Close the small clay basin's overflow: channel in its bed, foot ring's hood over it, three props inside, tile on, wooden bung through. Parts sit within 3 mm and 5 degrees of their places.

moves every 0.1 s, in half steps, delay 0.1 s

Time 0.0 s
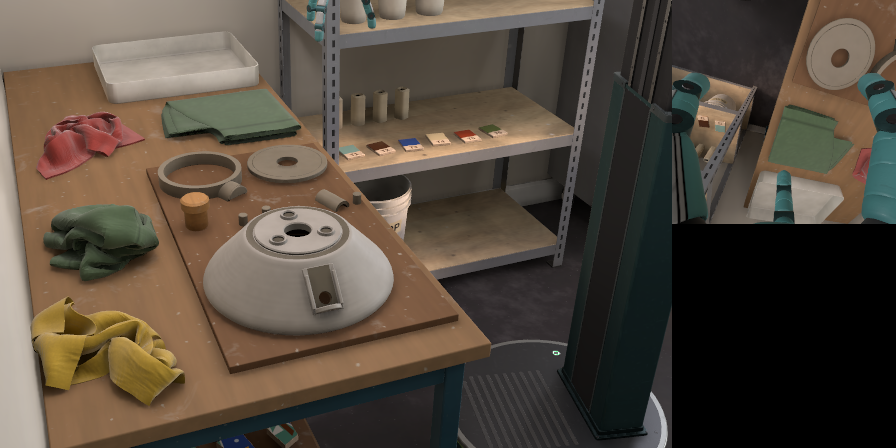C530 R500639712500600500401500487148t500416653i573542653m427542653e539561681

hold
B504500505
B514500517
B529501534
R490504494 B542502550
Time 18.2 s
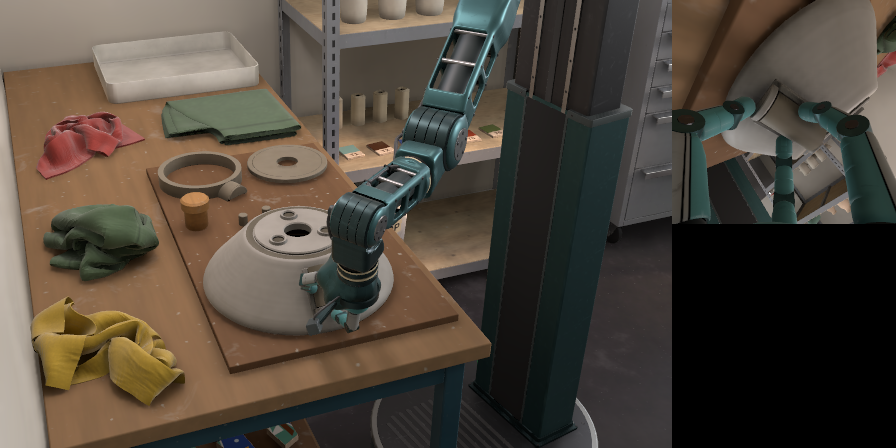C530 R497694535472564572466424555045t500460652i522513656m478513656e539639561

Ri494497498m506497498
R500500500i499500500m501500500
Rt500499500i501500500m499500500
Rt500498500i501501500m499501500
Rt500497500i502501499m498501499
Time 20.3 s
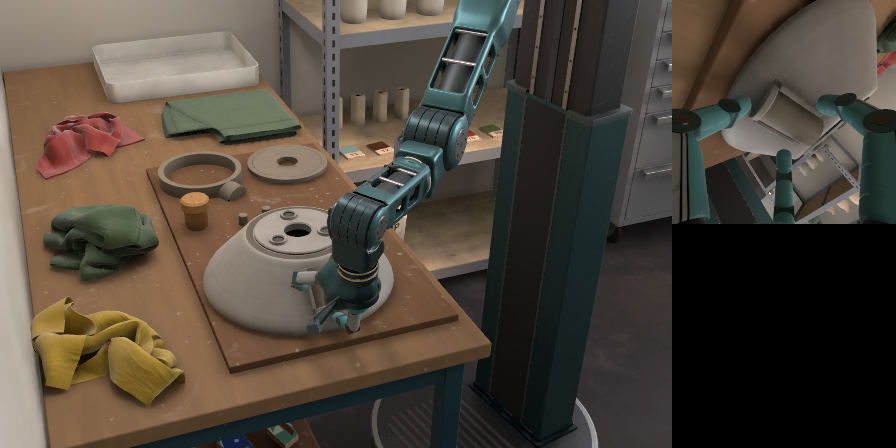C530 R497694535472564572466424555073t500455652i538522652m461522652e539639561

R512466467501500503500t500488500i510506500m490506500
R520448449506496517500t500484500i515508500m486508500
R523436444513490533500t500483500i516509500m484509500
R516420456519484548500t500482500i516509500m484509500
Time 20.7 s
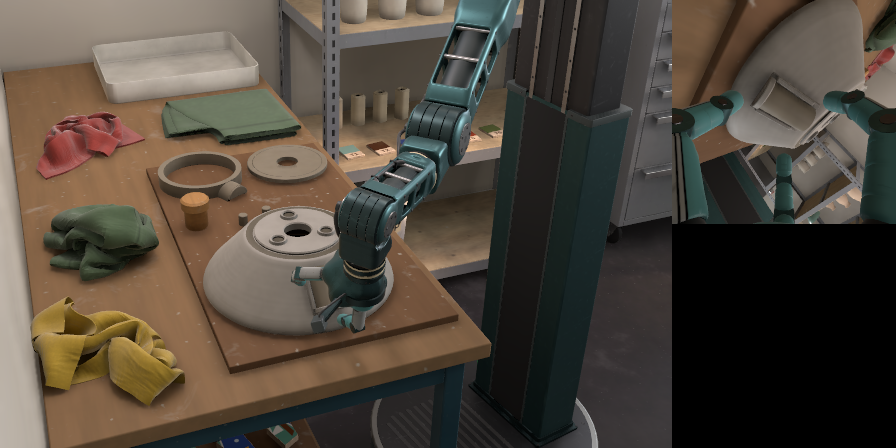C530 R500686528466559573472420552098t500442653i549529653m450529652e543632553

R501410482524478555500t500483500i516509500m484509500
R483418522526476552500t500484500i516509500m485509500
R466430559525476544500
R456448585527476534500t500493500
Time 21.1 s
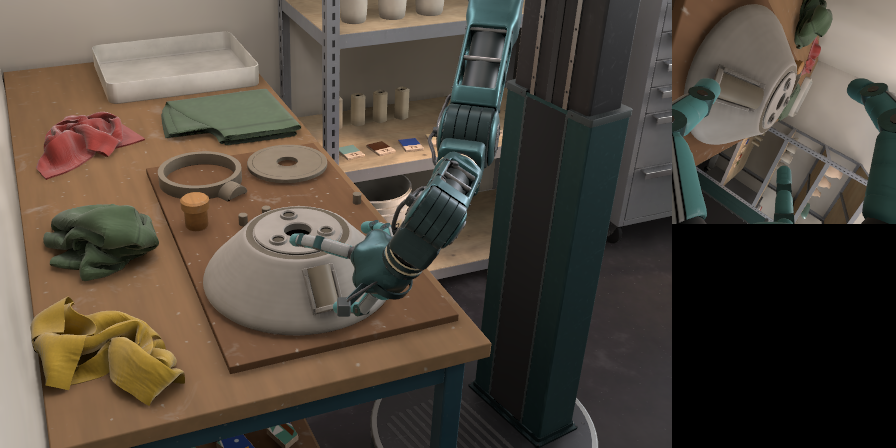C530 R498668527438530572497407536144t500420653i570540653m430540653e553640556

R454460598529478526500t500498500
R452470601531480518500t500499500
R452476601532482509500
R451482603532484500500
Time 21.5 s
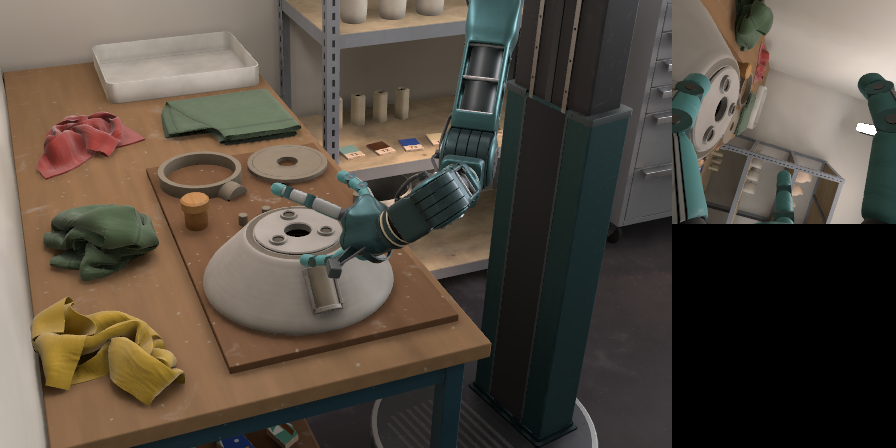C530 R488659546423504564509402517148t500416653i573542653m428542653e555656575

R451486603531484494500
R451490603533486487500
R451492603536488481500
R452494601537490475500
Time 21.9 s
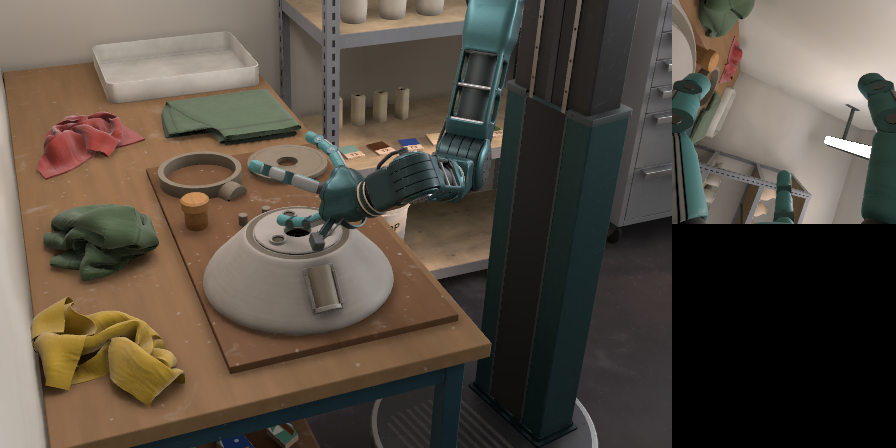C530 R477656568417496555501400494148t500416653i573542653m428542653e555664591

R453498600536488470500
R453500600537488463500
R453500600542488459500
R455502596541486456500
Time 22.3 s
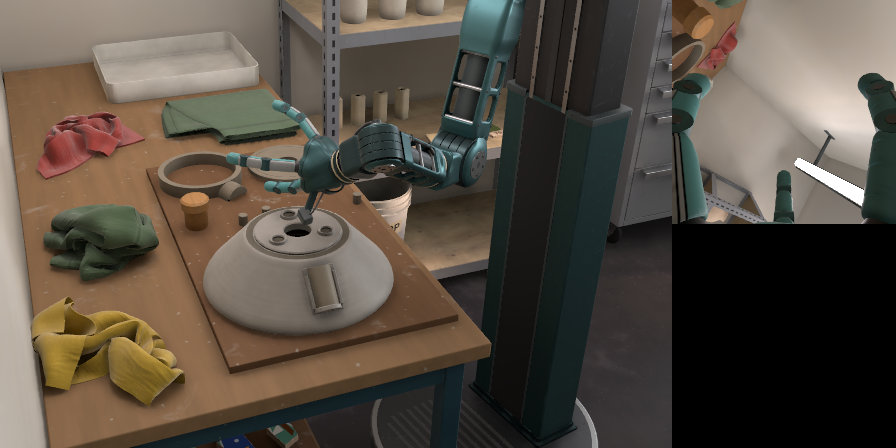C530 R466655589412502547480408467148t500416653i573542653m428542653e554666601

R457506593540484454500
R457506588540482454500
R459508585540480454500
R461510581541476452500
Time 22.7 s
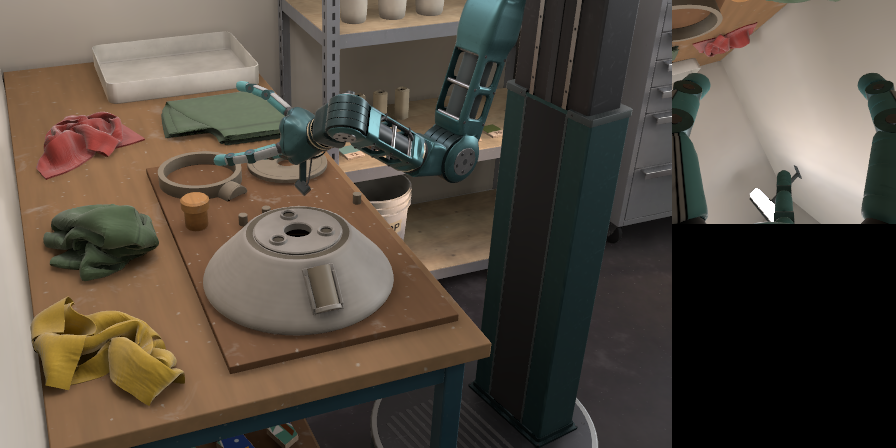C530 R457657608410519539459432439148t500416653i573542653m428542653e550666606

R462512579539474451500
R463512578538472453500
R462514575537470452500
R463518573537466452500
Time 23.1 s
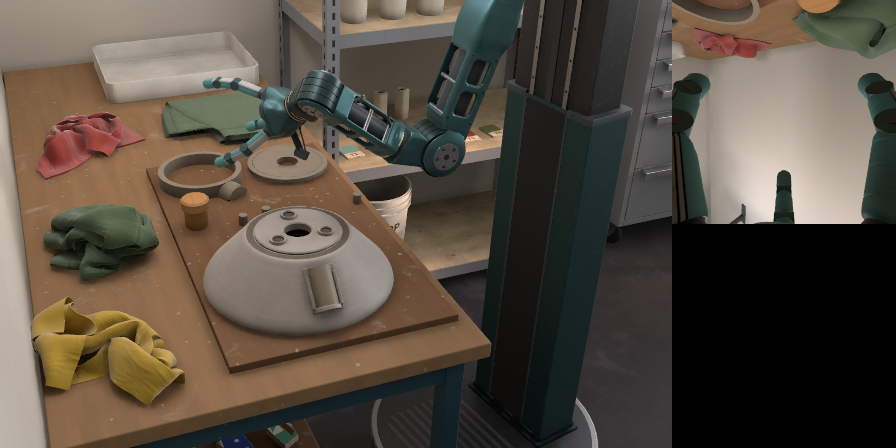C530 R449660625413541530457469415148t500416653i573542653m428542653e544665611

R464518572536462454500
R467522571534460453500
R466522568531458453500
R467526566529456452500
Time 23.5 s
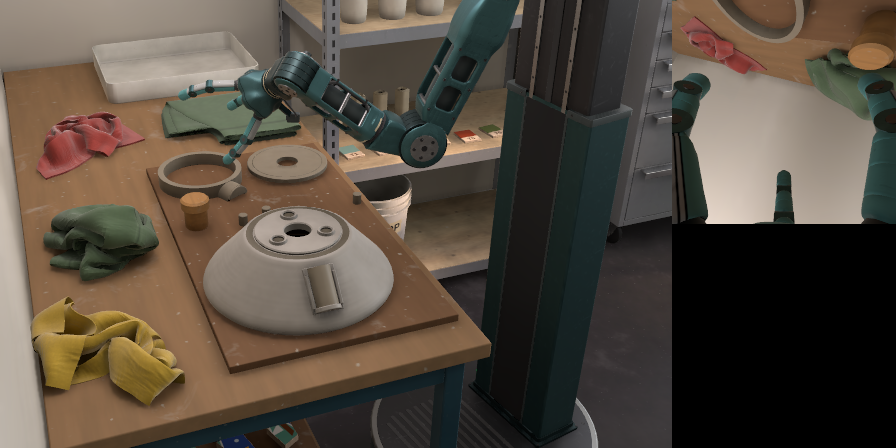C530 R441665641425563520478504403148t500416653i573542653m428542653e536662617

R468528565528452454500
R470532561526450455500
R469536558523448456500
R471540555519446455500
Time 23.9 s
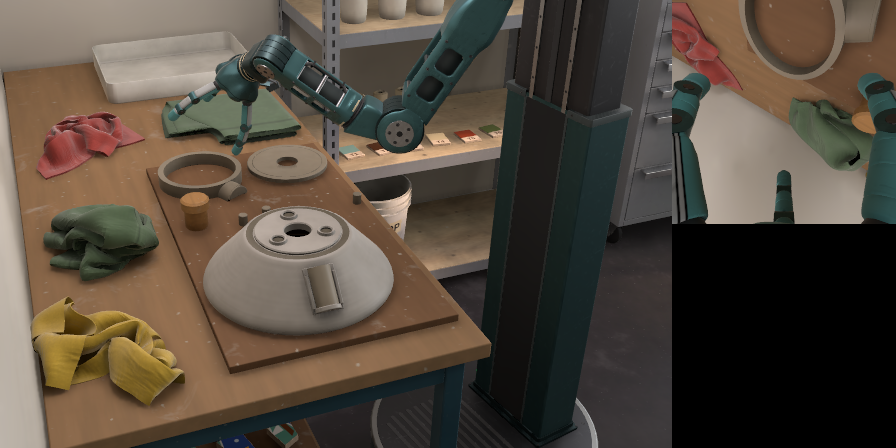C530 R435672654445583511518525405148t500416653i573542653m428542653e527657625

R471546550516444456500
R475552543513444457500
R478556538511442456500
R481560529506444457500
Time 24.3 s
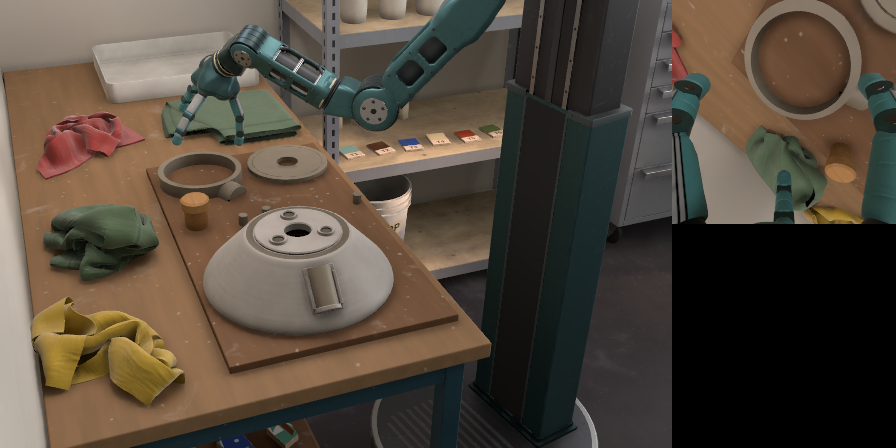C530 R430682665471596504561521424148t500416653i573542653m428542653e517648634

R485560519502446460500
R492550507500458468500
R496534502498470478500
R499518497500484488500
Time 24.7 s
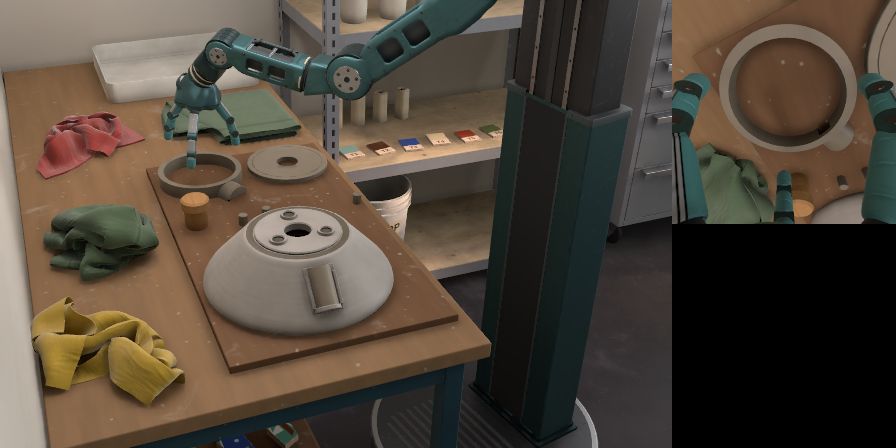C530 R428694669498600500587502451148t500416653i573542653m428542653e507636640

hold
hold
hold
hold
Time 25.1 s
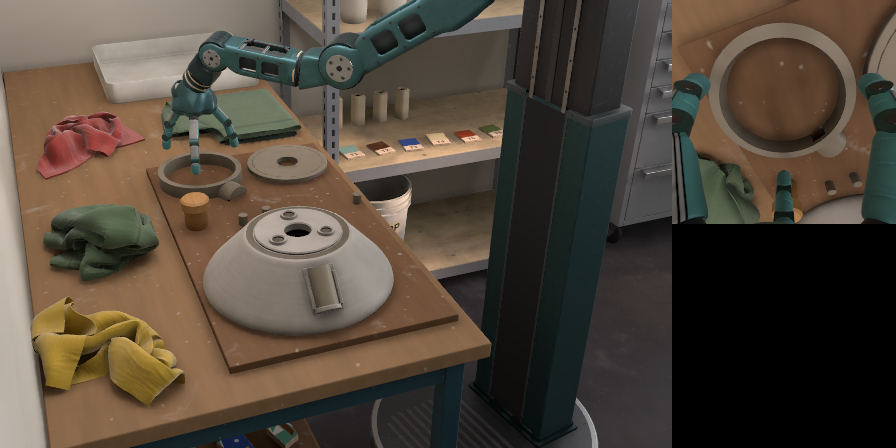C530 R428695668501600500589499455148t500416653i573542653m428542653e506635640

R500500500t500496498i503502498m496502498
Rt500488493i511506494m489506494
Rt500479486i518510488m482510488
Rt500479485i518511486m481511486
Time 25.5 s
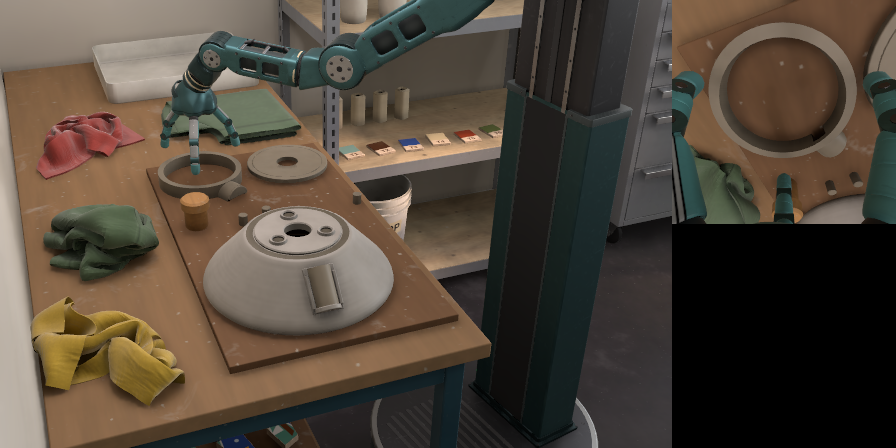C530 R428695668501600500589499455148t500405646i582547648m419547648e506635640

hold
Rt500495495i507504494
hold
hold
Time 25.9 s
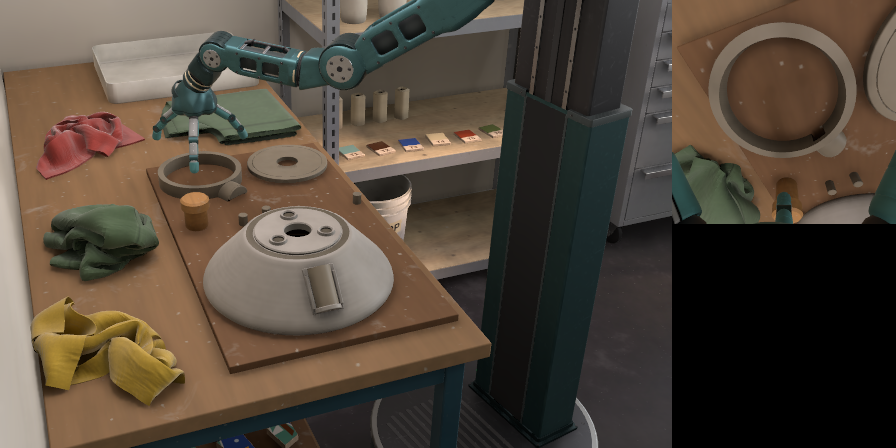C530 R428695668501600500589499455148t500392635i594554637m406554638e506635640

R500514500t500501500i499500500m501500500
R499532502t500501501
R499548502
R499554502
